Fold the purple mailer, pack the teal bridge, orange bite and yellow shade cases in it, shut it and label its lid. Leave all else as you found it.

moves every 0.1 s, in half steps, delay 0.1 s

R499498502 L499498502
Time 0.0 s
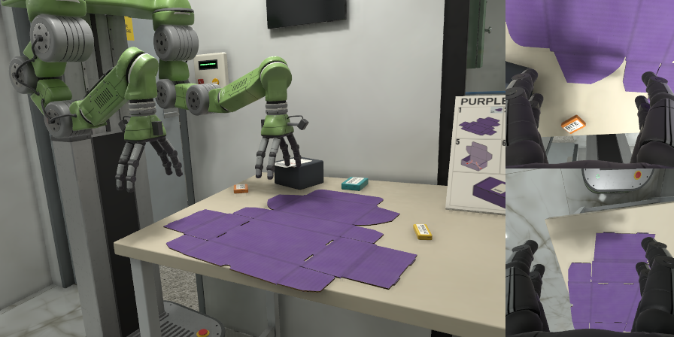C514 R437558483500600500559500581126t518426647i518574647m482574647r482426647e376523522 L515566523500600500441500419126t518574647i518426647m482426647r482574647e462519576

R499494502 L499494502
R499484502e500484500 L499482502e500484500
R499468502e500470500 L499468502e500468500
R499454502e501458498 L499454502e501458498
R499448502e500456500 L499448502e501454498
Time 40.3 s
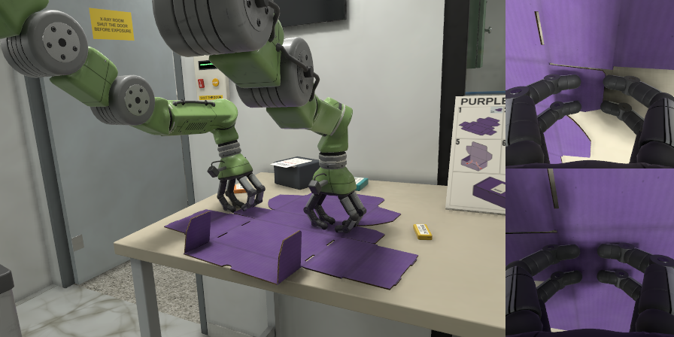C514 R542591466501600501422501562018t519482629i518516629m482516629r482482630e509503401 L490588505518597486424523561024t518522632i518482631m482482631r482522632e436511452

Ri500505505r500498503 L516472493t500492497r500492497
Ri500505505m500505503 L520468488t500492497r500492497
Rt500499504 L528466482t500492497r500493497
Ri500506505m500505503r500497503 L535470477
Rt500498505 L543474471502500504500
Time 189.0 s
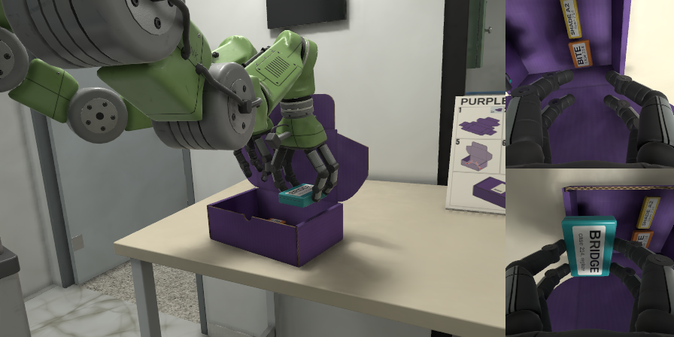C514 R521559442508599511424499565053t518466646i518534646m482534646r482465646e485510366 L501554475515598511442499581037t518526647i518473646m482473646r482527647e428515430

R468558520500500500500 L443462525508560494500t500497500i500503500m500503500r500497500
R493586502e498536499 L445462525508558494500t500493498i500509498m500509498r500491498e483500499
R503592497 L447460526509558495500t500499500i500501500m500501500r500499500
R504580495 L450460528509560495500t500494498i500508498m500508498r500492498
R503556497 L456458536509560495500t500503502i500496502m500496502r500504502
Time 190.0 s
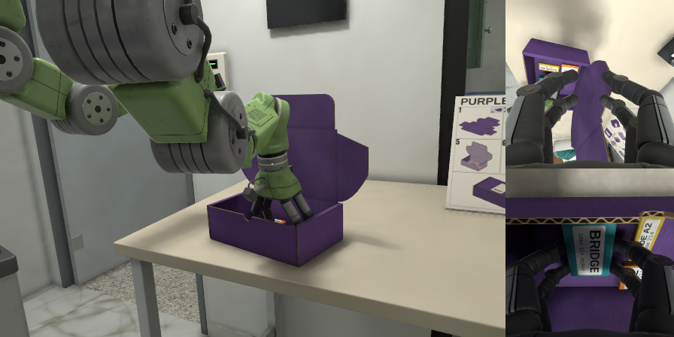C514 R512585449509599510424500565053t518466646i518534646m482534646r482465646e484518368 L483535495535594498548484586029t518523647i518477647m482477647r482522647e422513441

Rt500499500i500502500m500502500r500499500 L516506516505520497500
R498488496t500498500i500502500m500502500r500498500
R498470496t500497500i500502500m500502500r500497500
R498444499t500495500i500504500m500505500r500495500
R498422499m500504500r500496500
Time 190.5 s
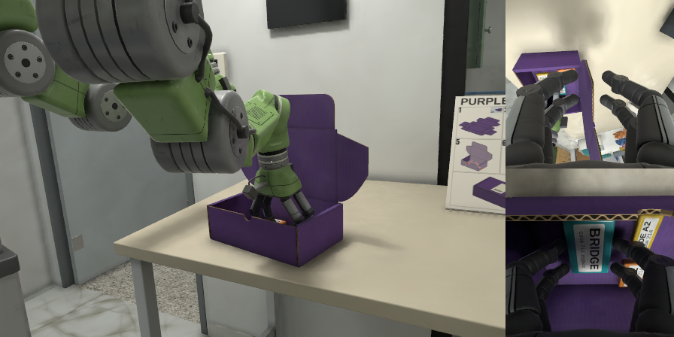C514 R512582448509599511424500566059t518463646i518537647m482537646r482463646e484518368 L488537500536593494564480574029t518523647i518477647m482477647r482523647e426512446

R501408498t500498500r500498500
R501402498
R510412488501486498500t500506500i500494500m500494500r500506500
R529432469504462495500t500512500i500488500m500488500r500512500
R544446456505446494500t500512500i500488500m500488500r500512500
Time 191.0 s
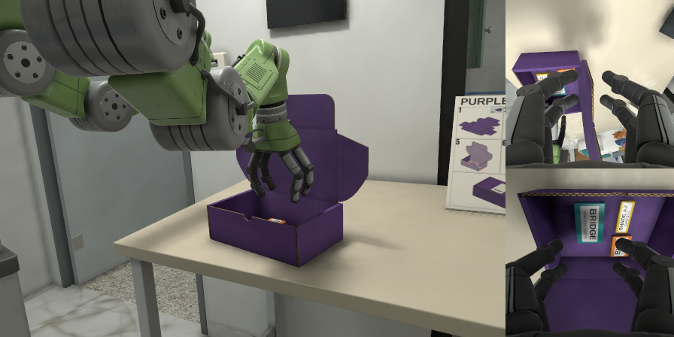C514 R513559448509599512422500562064t518460646i518540647m482540646r482460647e484511368 L488537500536593494564480574029t518523647i518477647m482477647r482523647e426513446

R550450453506442492500t500512500i500488500m500488500r500512500
R550450453508440491500t500502500i500497500m500497500r500503500
R550452453506440492500t500507499i500490498m500490498r500510498
R550450456505440491500t500503500i500496500m500497500r500503500
R550450459506442490500t500504499i500494499m500495499r500506499
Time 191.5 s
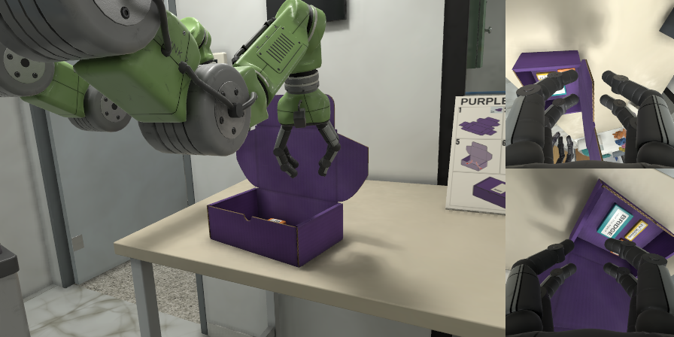C514 R525545436506597524401503513037t518473646i518526646m482526646r482473646e484511360 L488537499536593494564480574029t518523647i518477647m482477647r482523647e426513446

R554452470508442491500t500508498i500489497m500489497r500511497
R560454490506440492500t500501500i500499500m500499500r500501500
R562462516506440492500t500505500i500494499m500494499r500506499
R560476540508442491500t500496501i500506502m500506502r500494502
R556492555508442491500t500497501
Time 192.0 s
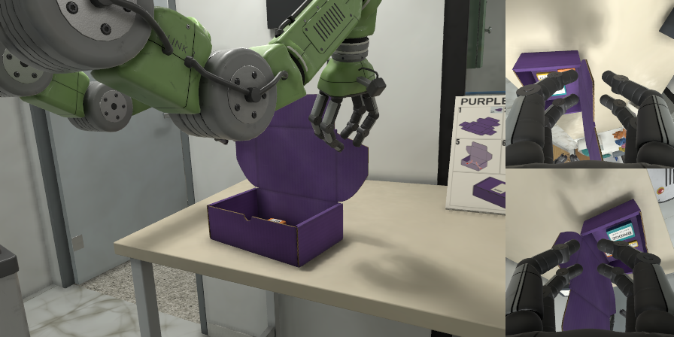C514 R541532432497595532410511459022t518480646i518518645m482518645r482482645e493507364 L488537499536593494564480574029t518523647i518477647m482477647r482523647e426513446

R549508557508442491500
R535512542506454492500i500503501
R516506518
R500500503503496497500
hold
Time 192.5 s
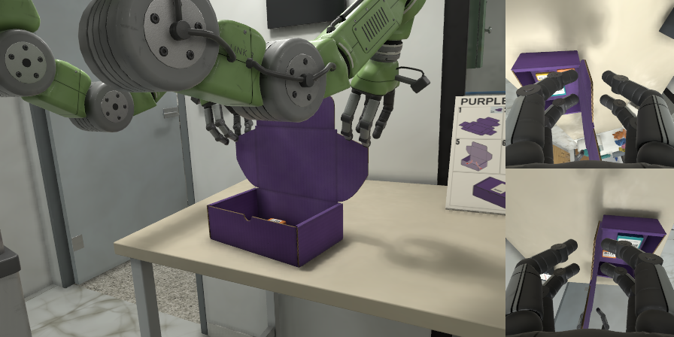C514 R552533444488593533436519425029t518477646i518523647m482523646r482477646e506505376 L488537500536593494564480574029t518523647i518477647m482477647r482523647e426513446

hold
hold
hold
R500500500 L501500498
R500500500 L503500497
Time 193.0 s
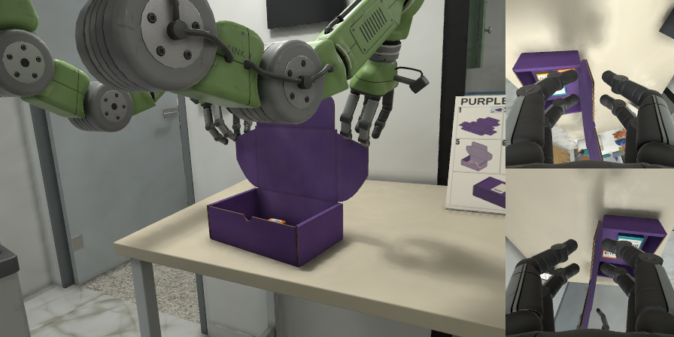C514 R552533444489593534436520426029t518477646i518523647m482523646r482477646e506505375 L488537499536593494564480574029t518523647i518477647m482477647r482523647e426513446

hold
hold
hold
R494524500 L505524494
R491548505500502500500 L515550489500502500500
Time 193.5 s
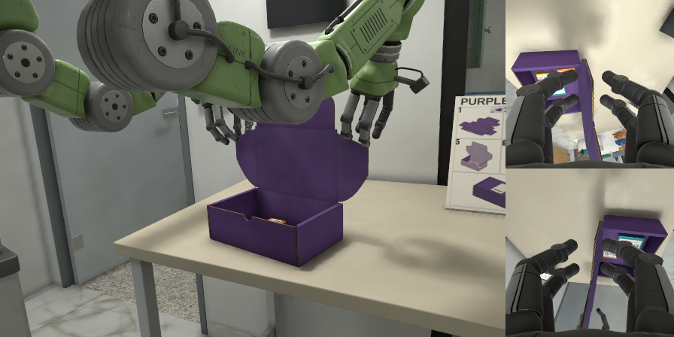C514 R552533444489593534436520426029t518477646i518523647m482523646r482477646e506505375 L488537499536593494564480574029t518523647i518477647m482477647r482523647e426513446

R486560507 L520558485
R488556508t500503500i500497500m500498500r500502500 L520554485501502498500t500497500i500503500m500503500r500497500
R488544505501502498500t500505500i500495500m500496500r500504500 L512544489t500495500i500505500m500506500r500494500
R490528502i500495500 L506528492t500495500i500506500
R494514500t500505500i500495500m500496500r500504500 L502514494500500500500t500495500i500506500m500506500r500494500
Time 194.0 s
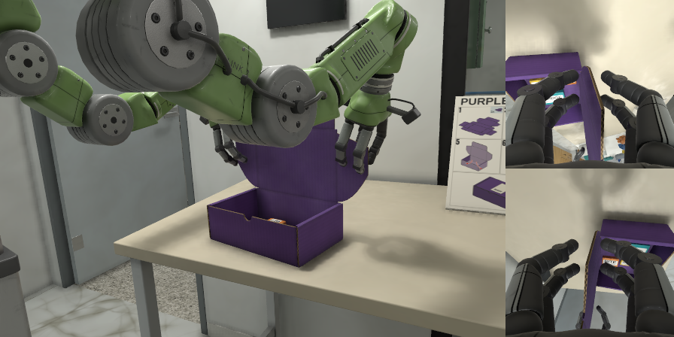C514 R550547446489593534435520426025t518480646i518521647m482521646r482479646e503513374 L493551497536593494565480573025t518520647i518479647m482479647r482521647e426519443

Rt500505500i500495500m500496500r500504500 Lt500495500i500506500m500506500r500494500
Rt500505500i500495500m500496500r500504500 Lt500495500i500506500m500506500r500494500
Rt500505500i500494500m500496500r500504500 Lt500495500i500506500m500506500r500494500
Rt500505500i500494500m500496500r500504500 Lt500495500i500506500m500506500r500494500
R497498497500504503500t500505500i500494499m500496500r500504500 L497498497498496499500t500495500i500506500m500506500r500494500
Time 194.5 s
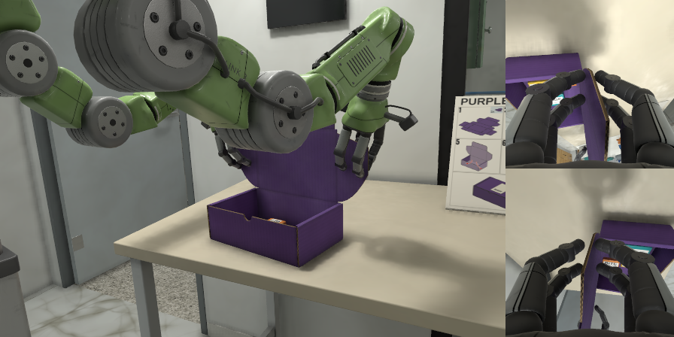C514 R549549447490593535435520427010t518487646i518514647m482516646r482484646e502514374 L493553496536593494565480573009t518513647i518487647m482488647r482512647e426520443

R491498492500524506500t500505500i500494499m500496500r500504500 L492498491494476498500t500495500i500506500m500506500r500494500
R485496487501548511500t500505500i500494499m500496500r500504500 L489496483490452497500t500495500i500501499m500505499r500499499
R480496486503558513500t501500500i500499500m500496500r500504500 L488496477488442498500t500496498i500507497m500507497r500492497
R479496488501560511500t500500499i500501500m500499500r500504500 L491498477488440498500t500488494i500517491m500519490r500482491
R478498492500560513500t500500499i500501500m500501500r500504500 L495498478488440498500t500481489i500526485m500529482r500473484
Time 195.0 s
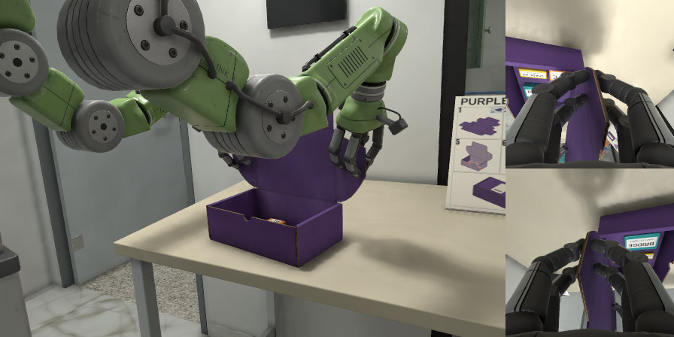C514 R547549445494592538415515449001t518491648i518508647m482512647r482490646e498515370 L492553493538593499540485590000t518508648i518492647m482491648r482508647e422521438

R478498495500560513500r500504500 L498498477488440498500t500479488i500525485m500531480r500474484
R476500498499560510500t500507498i500495498m500493498r500504499 L502496478488440498500i500524486
R476500501499560510500t500515494i500484492m500481492r500514493 L504498477490440499500m500530481
R476498503498560509500t500522489i500474486m500471485r500522486 L506496477492438501500
R476498503498560509500t500522488i500475485m500470483r500524484 L506496477492438501500
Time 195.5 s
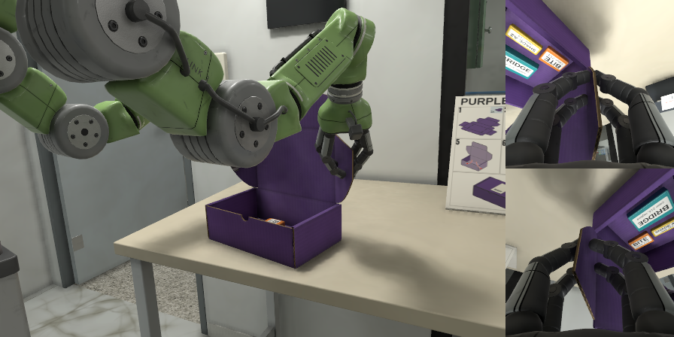C514 R542549443506593537400506503000t519490647i518505645m482512647r482496646e490515364 L491553488535593511485494599000t518508646i518495645m482493647r482506646e418522430

R475498508498562509500 L511498478492440501500
R477500512496562507500m500473485 L512500479492440501500
R480500515496560507500 L515500482492440504500
R478500513498556506500m500475486 L517500480496444502500
R477506502509534495500 L504506477514464483500
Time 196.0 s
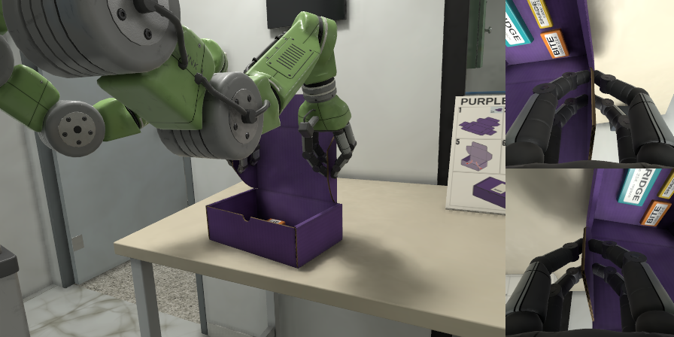C514 R537549445519595526418501557000t519491647i518504645m482508646r482495645e487513365 L493553483524595521434499575000t518507646i518495646m482493646r482506646e420520428

R475512487523512482500 L489512473535488464500
R471516476528502476500r500524486 L479516469548500459500
R474520475529498475500 L478518471552502457500
R478524479529498475500 L480520478552502457500m500527482r500472483
R481526482527498473500 L484522482550500456500
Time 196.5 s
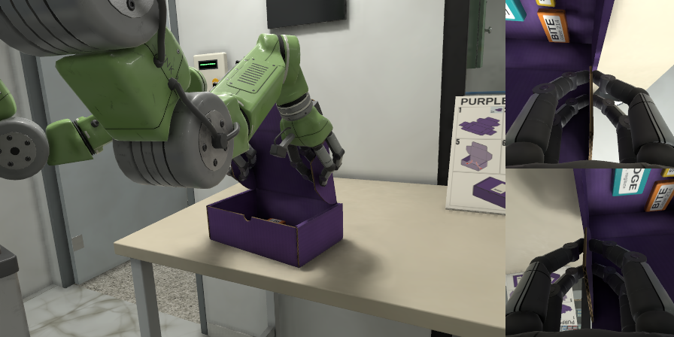C514 R531552442537584539428499570000t519492647i518505645m482508645r482495644e478518350 L491556478542575551422501563000t519507646i518494646m482494646r482508647e397526413

R486526486525498477500 L487522484549502457500
R488526487522498480500 L489522483545502462500
R488524487521500481500r500525485 L490522484542502465500
R489524485521500481500i500475484r500524486e494514448 L493524486541502467500e482506506
R492526488520500483500m500476487r500523487 L493524486540502465500
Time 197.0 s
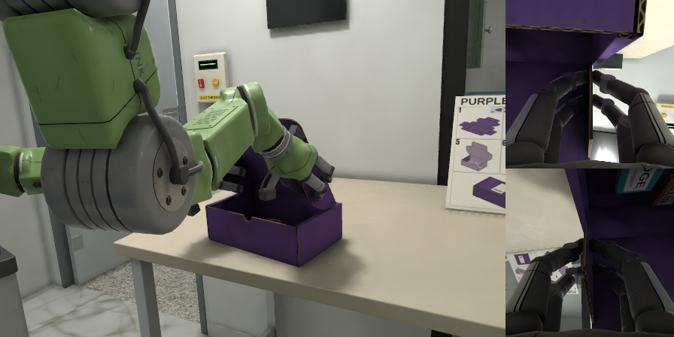C514 R528557439552563557428498569000t519492647i518505645m482508645r482495644e472521330 L487561475560532573422502563000t519507646i518494645m482494646r482507647e377527410

R492518494513500488500 L497516487530502473500
hold
Li500524487r500471482
hold
Rt499518491i500476486m500479489r500522489
Rt500508497i500489495m500490496r500510496
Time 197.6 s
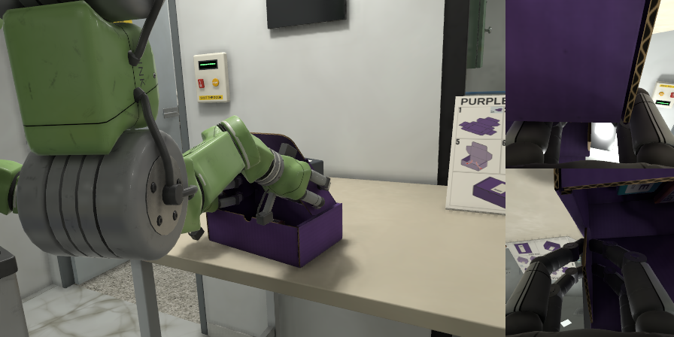C514 R527560437558551563427497569000t519492647i518505645m482507645r482494644e472523323 L486564473564508577423502564000t518507646i518494645m482494646r482508647e377529412

Rt500499500i500500501m500500501r500501500
Ri500501500m500501500r500499500
Rt500499500i500502500m500502500r500499500
Rt500499499i500502499m500502499r500499499
Rt500497499i500504500m500504500r500498499
Rt500491499i500512501m500510501r500489501 Li500523488m500527483r500470481
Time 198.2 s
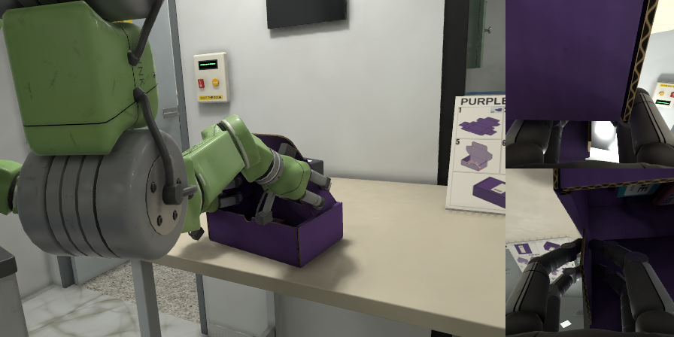C514 R527560437558552563427498569003t519488647i518507645m482510645r482491645e472523323 L486564473564508576423502564000t518507646i518494645m482494646r482507647e377529412

Rt500484499i500517501m500516501r500481501
Rt500482500i500521501m500520501r500476501
Rt500483500i500521500m500521500r500479500
Rt500487500i500517500m500516500r500486500
Ri500511500
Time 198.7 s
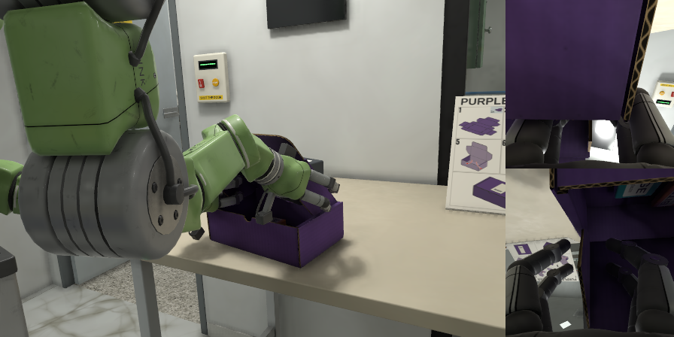C514 R527561437558552563427498569048t519466646i518531647m482533647r482466646e472523323 L487564473564507576423502564000t518507646i518494645m482494646r482507647e377529412

Rr500497501
hold
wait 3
R500500497
R484494476488498508500
R460486448472494521500
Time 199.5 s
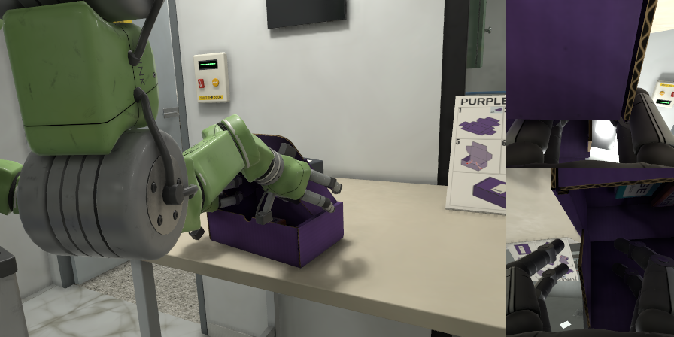C514 R526561436557553562427498569062t519461646i518539647m482539646r482461647e472523323 L487564473564507576423502564000t518507646i518494645m482494646r482507647e377529412

R446484431461494530500e494476476
R448488425458496535500e494490492
R487486437451494530500e485504537
R540482455445488522500e491512592
R570474467440484515500e514506624 L502502501i500522489e506498502
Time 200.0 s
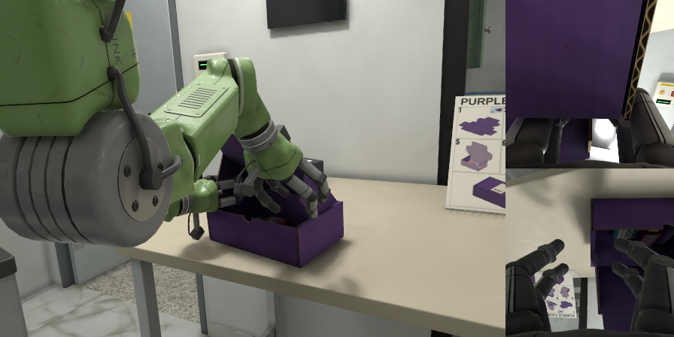C514 R518557418537585538423504564062t519461646i518539647m482539646r482461647e469519321 L486563473564507576423502564000t518507646i518494646m482494646r482507647e377529412

R578472472439482514500e542490627 Le498508499
R571454487452472507500e549478604 L502502501501500498500e497510497
R555428509473456498500m500497500e544478576 Le500504497
R543414523485446493500
R539412528491444492500
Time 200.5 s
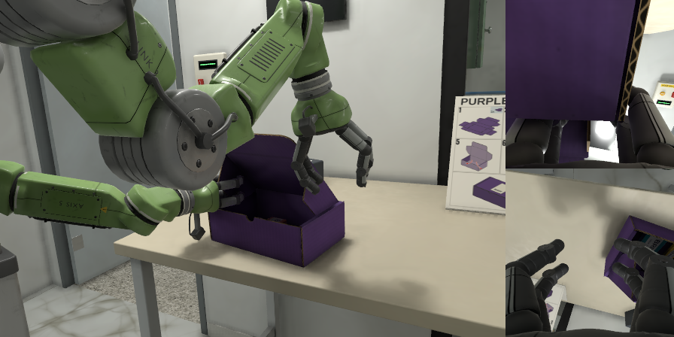C514 R535545415526596511408521534062t519461646i518539647m482539646r482461647e477517349 L487564473564507576423502564000t518507645i518494646m482494646r482507647e377529412

R535414532491446492500
R532416537491446492500
R511426549491444492500e531456544 Le503504500
R481440560494444492500
R452460564494444492500
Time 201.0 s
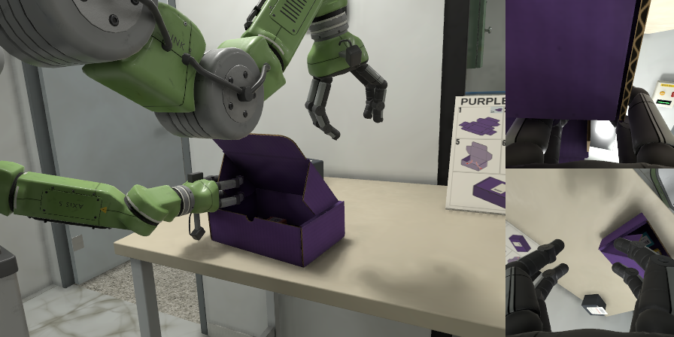C514 R541523426525595517406528481062t519461646i518539647m482539647r482461647e487507363 L487564473564507576423502564000t518507645i518494646m482494646r482507647e377529412

R433482564494444492500
R424496562492446494500
R423500561492446494500 Lm500528482r500470480
R423502561494456495500e488494524
R423504561497472497500e485488524 Le504498501
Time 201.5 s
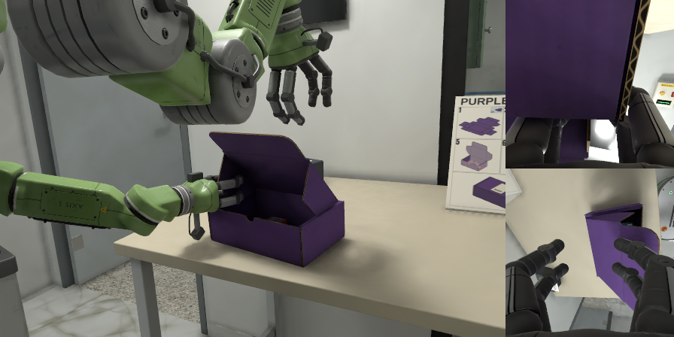C514 R523520444522595522430531435062t519461646i518539647m482539647r482461647e487504371 L487563473564507576423502564000t518507645i518494646m482494646r482507647e377530412

R423506561500486500500
R423508561
R423510561
R426510560
R447506542
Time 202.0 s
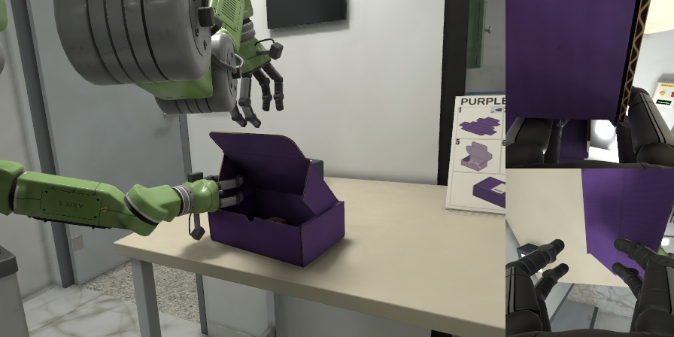C514 R502522461521595522437530429062t519461646i518539647m482539647r482461647e482501380 L487564473564507576423502564000t518507645i518494646m482494646r482507647e377529412

R479502516
R497500500
hold
hold
R500498497500500500500
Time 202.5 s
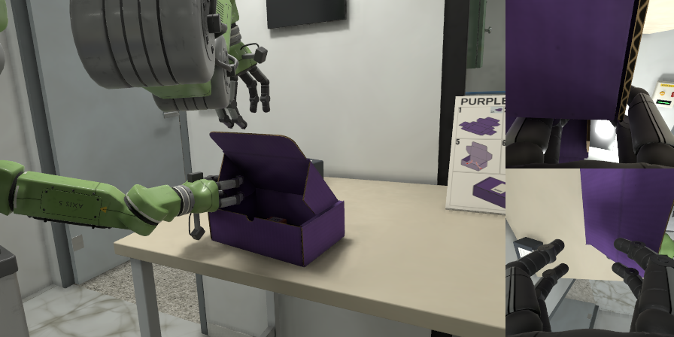C514 R497523465520595523437531429062t519461646i518539647m482539647r482461647e481501384 L487564473564507576423502564000t518507645i518494646m482494646r482507647e377529412

R498502493t500496500i500504500m500504500r500496500 Le507490501
R491510479500496500500t500491500i500510500m500510500r500490500
R486518470499494502500t500490500i500510500m500510500r500490500 Li499521490
R483528470495496503500
R485532477491500508500
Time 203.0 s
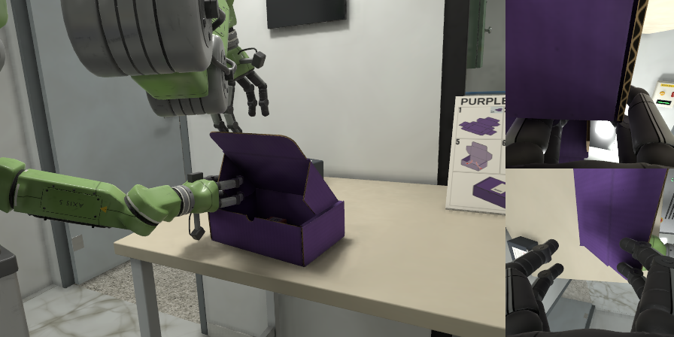C514 R495526461519596523439530427079t519452646i518547647m482547647r482453647e480502380 L487564473564507576423502564000t518507645i518494646m482494646r482507647e377528413

R489542485485500511500i500502500m500502500
R495548493483500514500i500503500
R501554498480500517500m500503500
R505558504479500519500i500504500
R506554505480500517500m500503500
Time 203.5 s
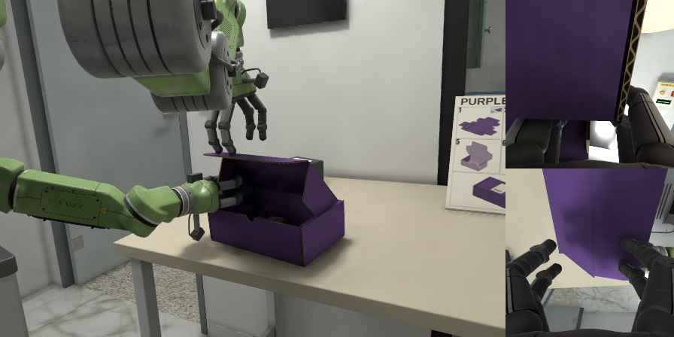C514 R492537458506600508436510424082t519450646i518548646m482548646r482451647e481501381 L487564473564507576423502564000t517507645i518494646m482494646r482507647e377528413

R505548504480500517500t500501500i500502500m500502500
R505542504482500516500m500501500
R505534504484500513500
R504520501492500506500m500499501 Lt502482490i499522489m499529482r499470479
Ri500499501m500498501
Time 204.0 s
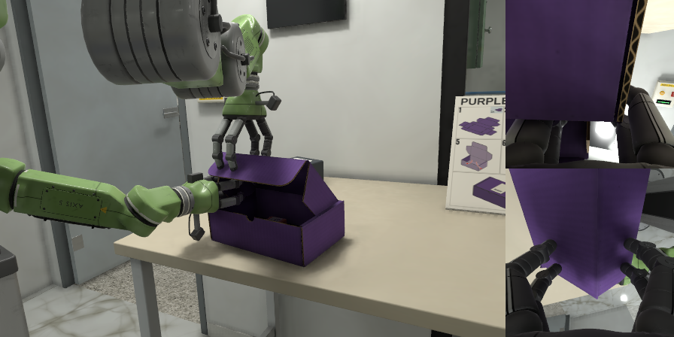C514 R493547459491599489436486424084t519451646i518551646m482551646r482451647e485497390 L487564473564507576423502564000t517506645i518494646m482494646r482507647e377528413

Ri500498501
Rm500497501
Ri500497501 Lt501483491i499521490m499527483r499471481
Rm500497501 Lt501491496i499510496m499514493r499485492
Rm500497500 Lt500501500i500501500m500501500r500500501
